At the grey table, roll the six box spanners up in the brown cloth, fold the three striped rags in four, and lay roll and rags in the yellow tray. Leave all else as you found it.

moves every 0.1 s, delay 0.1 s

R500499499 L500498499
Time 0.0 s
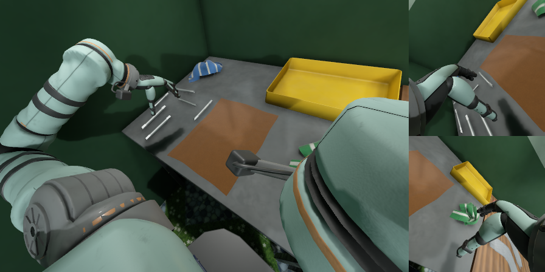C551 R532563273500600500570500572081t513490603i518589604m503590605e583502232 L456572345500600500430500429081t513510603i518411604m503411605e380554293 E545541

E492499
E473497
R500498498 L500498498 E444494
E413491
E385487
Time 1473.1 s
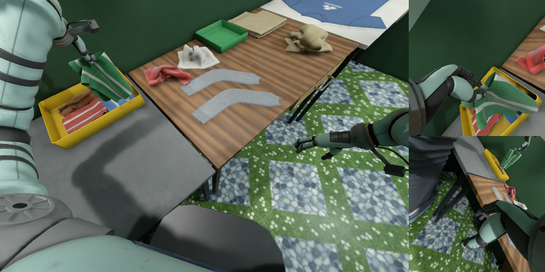C560 R578612296501600499408501538061t513503605i518577606m504577605e630560224 L406566359492599511555514418015t514469605i519457603m504427605e383567287 E514549

hold
hold
hold
hold
hold
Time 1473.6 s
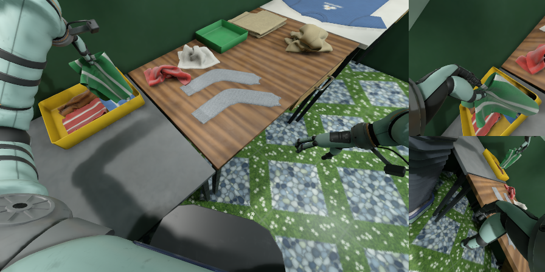C560 R578612296501600500408501538061t513503605i518577606m504577605e630560224 L406566359492599511555514418015t514469605i519457603m504427605e383567287 E514549

hold
hold
hold
hold
hold
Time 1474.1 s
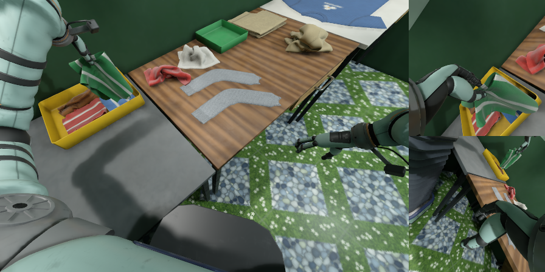C560 R578612296501600500408501538061t513503605i518577606m504577605e630560224 L406566359492599511555514418015t514469605i519457603m504427605e383567287 E514549

hold
hold
hold
hold
hold
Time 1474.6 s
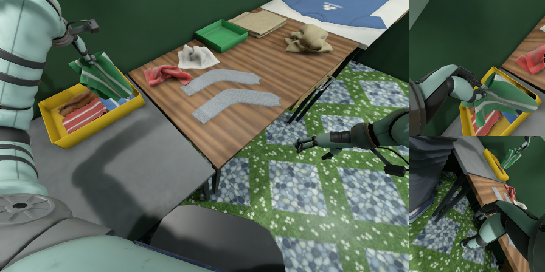C560 R578612296501600500408501538061t513503605i518577606m504577605e630560224 L406566359492599511555514418015t514469605i519457603m504427605e383567287 E514549

hold
hold
hold
hold
hold
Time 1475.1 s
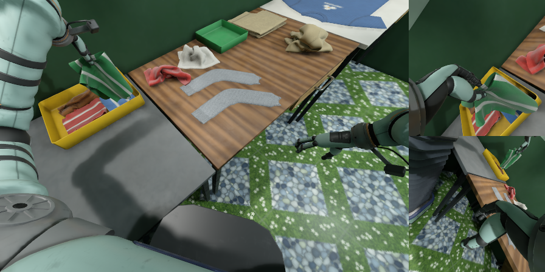C560 R578612296501600500408501538061t513503605i518577606m504577605e630560224 L406566359492599511555514418015t514469605i519457603m504427605e383567287 E514549

L501498496
L503499493501499500500
L506500489e493491494
L508501485e489484490
L509501482501500501500e490485490
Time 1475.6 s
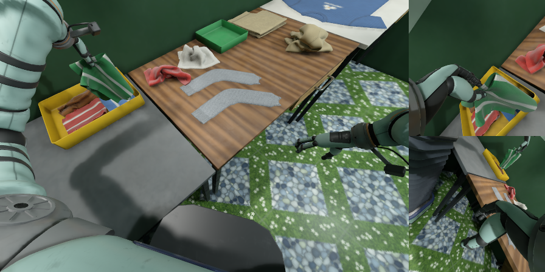C560 R578612296501600499408501538061t513503605i518577606m504577605e630559224 L408566356492599512556514418015t514469605i519457603m504427605e381565285 E514549

L510502481501499501500
L509504483
L508506486
L505510490
L502513493
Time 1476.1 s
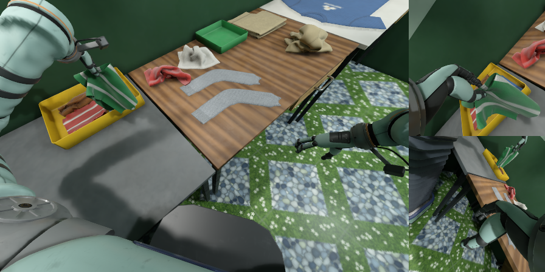C560 R578612296501600499408501538061t513503605i518577606m504577605e630560224 L413570347491599513556516419015t514469605i519457603m504427605e376560279 E514549

L500515496499500499500e502516498
L499516499e503519499
L498516501498500499500e504518499
L496514504497500498500
L493511507498500498500
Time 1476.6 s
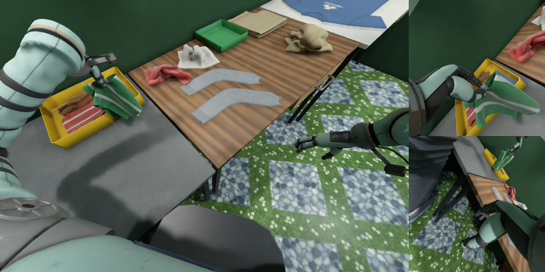C560 R578611296501600500408501538061t513503605i518577606m504577605e630559224 L413579347493599511557513419015t514469605i519457603m504427605e377568277 E514549

L491510509498500498500
L490508511497500498500
L489507513497500498500
L489507513497500498500
L490507512498500498500
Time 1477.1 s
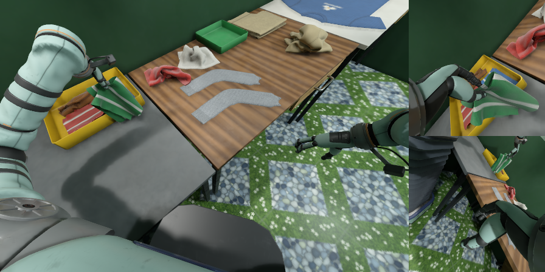C560 R578612296501600500408501538061t513503605i518577606m504577605e630560224 L408585353497600505557506418015t514469605i519457603m504427605e379573278 E514549

L490507511498500499500
L490507511498500499500
L491508511499500499500
L491507510499500499500e507508505
L491507510498500499500
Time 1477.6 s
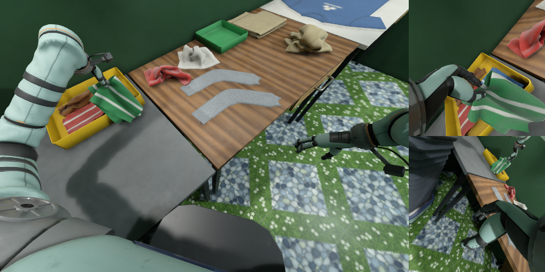C560 R578612296501600500408501538061t513503605i518577606m504577605e630560224 L402590360500600500557500418015t514469605i519457603m504427605e383577281 E514549

L491507510499500499500
L491507510499500499500
L491507510499500499500
L492506509499500499500
L493505508499500499500
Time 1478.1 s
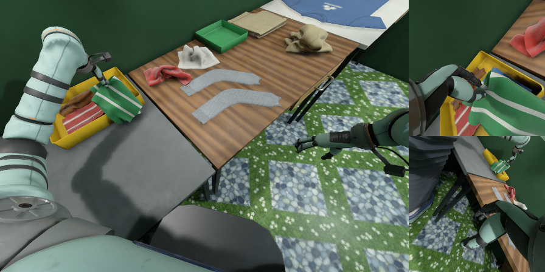C560 R578612296501600500408501538061t513503605i518577606m504577605e630560224 L398595366502600497557496418015t514469605i519457603m504427605e385578283 E514549

L495503506
L496501503500499500500
L498500501
hold
hold
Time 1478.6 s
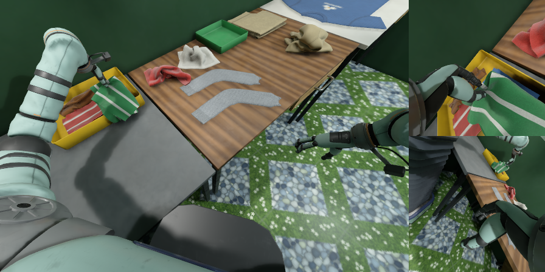C560 R578612296501600500408501538061t513503605i518577606m504577605e630560224 L395597369503600496558495418015t514469605i519457603m504427605e386578285 E514549

hold
hold
hold
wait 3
L499499500
L498501502
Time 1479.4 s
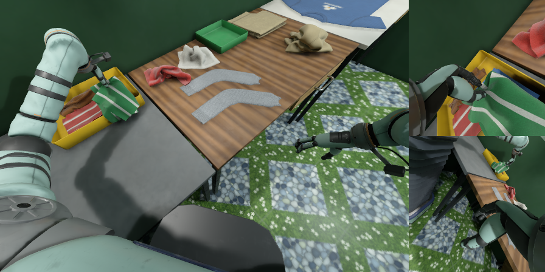C560 R578612296501600500408501538061t513503605i518577606m504577605e630560224 L395597369503600496558495418015t514469605i519457603m504427605e386578285 E514549

L497503505
L496505507
L495507509
L494508510500499500500
L494508510
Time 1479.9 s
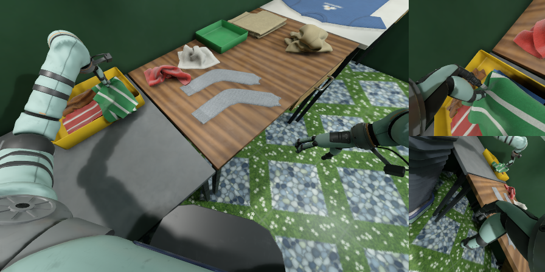C560 R578612296501600500408501538061t513503605i518577606m504577605e630560224 L393600373503600495558494418015t514469605i519457603m504427605e388579286 E514549

L494508510
L494507510501499500500
L495507508502499501500
L495507507
L495507507502500501500
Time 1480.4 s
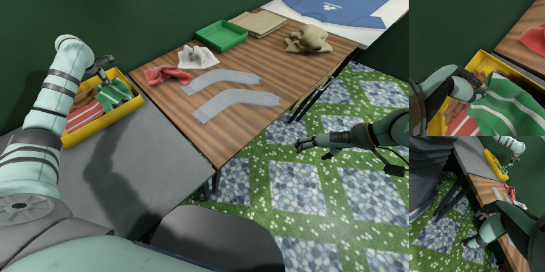C560 R578612296501600500408501538061t513503605i518577606m504577605e630560224 L390606379503600496559495419015t514469605i519457602m504427605e391579290 E514549

L495507507502499501500
L495507507502499501500
L495506506502500501500
L495506506502500501500
L496506505502499502500
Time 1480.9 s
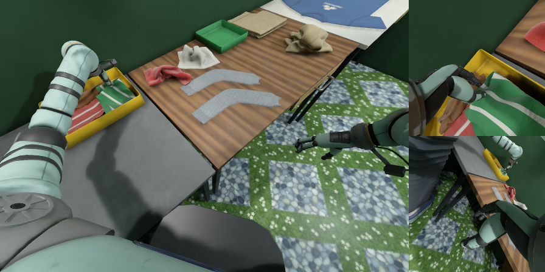C560 R578612296501600500408501538061t513503605i518577606m504577605e630560224 L387611383501600499560498420015t514469605i519457603m504427605e393579291 E514549

L496506504502500502500
L496505504502500501500
L497504504502500501500
L497504503502500501500
L497503502502500501500
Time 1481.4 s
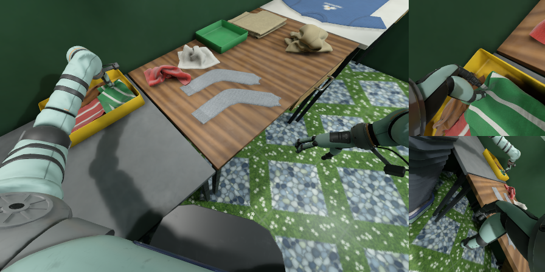C560 R578612296501600500408501538061t513503605i518577606m504577605e630560224 L384615387499600502560502420015t514469605i519457603m504427605e394580293 E514549

L498502501
L499500500501500501500
hold
L500498499
hold
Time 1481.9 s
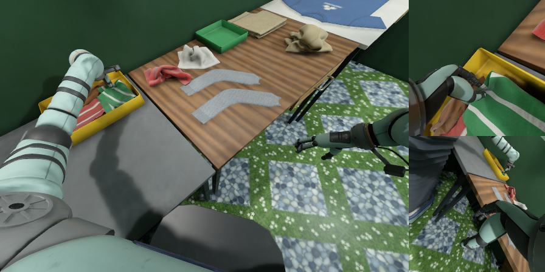C560 R578612296501600500408501538061t513503605i518577606m504577605e630560224 L383616388497600504560505420015t514469605i519457603m504427605e395580293 E514549

hold
L500499499
L500500499501500501500
L500501499
L501502498502500501500
L500502498
L500501498501500501500
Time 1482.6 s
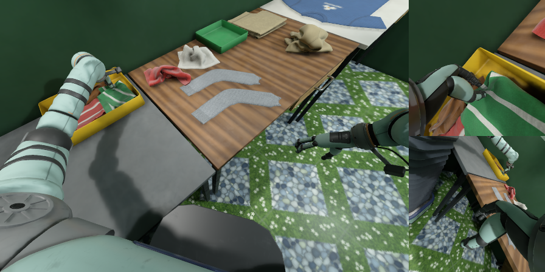C560 R578612296501600499408501538061t513503605i518577606m504577605e630560224 L383618388496600506560508420015t514469605i519457603m504427605e394581292 E514549

hold
hold
hold
Lt499515499i499480503m500513500
Lt498518499i499475503m500512500
L500498499t498519499i498475502
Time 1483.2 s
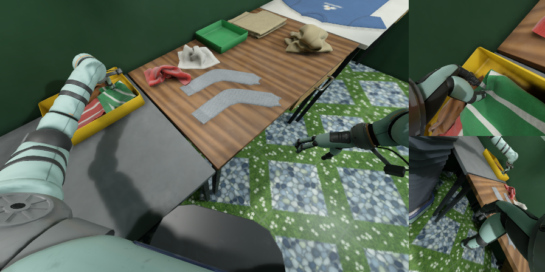C560 R578612296501600500408501538061t513503605i518577606m504577605e630560224 L383618388495600507560508420020t514474604i518449604m504433606e394581291 E514549

Lt499507500i499493500
Lt500499500i500503500
L500498499
hold
Li500502500
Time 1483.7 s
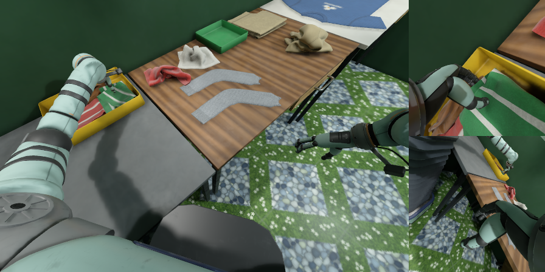C560 R578612296501600500408501538061t513503605i518577606m504577605e630560224 L383618388495600507560508420033t512483604i518438605m504439605e394581291 E514549

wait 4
L500498499
L499497500
L499496500
L499496500
L499496500
L499496500
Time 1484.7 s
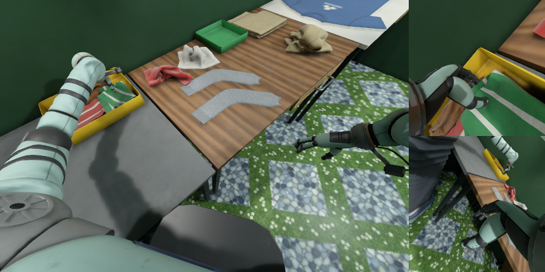C560 R578612296501600500408501538061t513503605i518577606m504577605e630560224 L383618388495600507560508420032t512483604i518439605m504439605e394581292 E514549

L499496499
L500497499
hold
hold
L500497499501500500500
L499496500
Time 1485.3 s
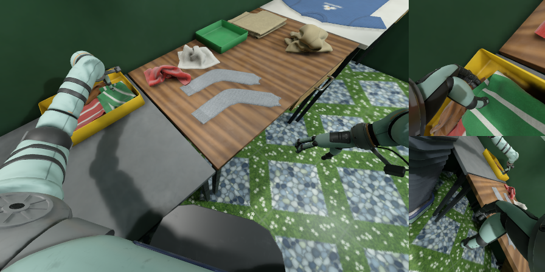C560 R578612296501600500408501538061t513503605i518577606m504577605e630560224 L382617389495600507560509420032t512483604i518439605m504439605e394580292 E514549

L498495501502500502500
L498493501503500502500
L498491501503500502500
L498489501503500502500
L498486500502501502500
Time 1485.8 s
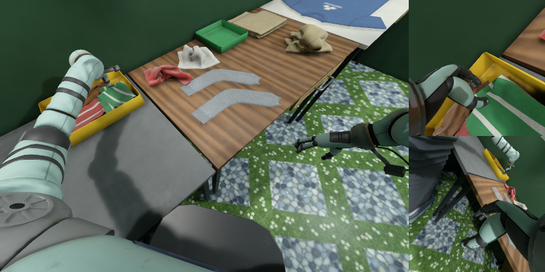C560 R578612296501600500408501538061t513503605i518577606m504577605e630560224 L381614390492599511559514421032t512483604i518439605m504439605e394580292 E514549

L498484499502502501500
L499484496501504501500
L499484492500506500500
L499484487499508500500
L498485482499511500500
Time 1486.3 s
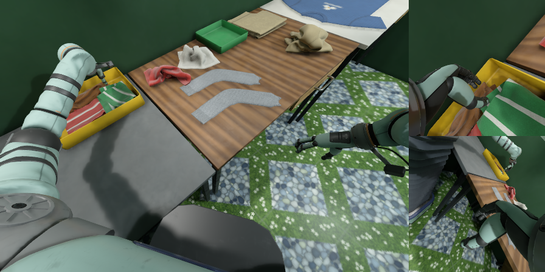C560 R578612296501600499408501538061t513503605i518577606m504577605e630560224 L380606388491599514553516417032t512483604i518439605m504439605e390578290 E514549

L497486477498514499500
L498486475497516499500
L498486474497517499500
L498487474497517499500
L498487474497517499500
